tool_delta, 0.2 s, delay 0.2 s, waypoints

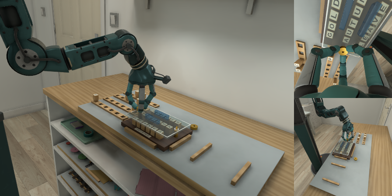R -5 319 700, 0 100 0, -83 0 -56, 19, tips 0 -18 151, 16 9 151, -16 9 151. Base. Camera 402, 2 37 93, 100 -6 0

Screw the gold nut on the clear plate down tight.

R500501500500500501502t500499500i501501500m499501500 B500500501
